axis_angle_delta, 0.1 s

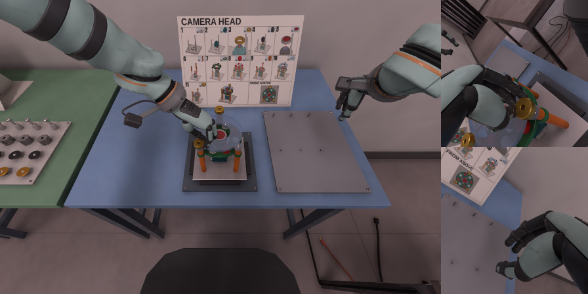R 449 -289 202, 0 0 -100, 94 -35 0, 23, tips 13 22 105, 20 57 105, 5 57 105. L 401 42 150, 0 0 -100, 16 99 0, 0, tips 3 -43 98, 23 -50 105, 6 -47 104. Base. Head 0 48. Camera 134 -5 507, 57 0 -82, 0 -100 0

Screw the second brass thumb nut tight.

right position: -0.1 0.1 0.1; rotation: -0.90 -0.44 -0.02 0.1; thumb: 0.0 0.0 0.0; index: 0.0 0.1 0.0; middle: 0.0 0.1 0.0
left position: 0.1 0.4 0.0; rotation: 0.58 0.56 -0.60 0.2; thumb: 1.2 -1.4 -0.7; index: -0.6 1.7 -0.7; middle: -0.2 1.3 -0.6
base: 0.0 0.0 0.0
head: 0.0 -0.1
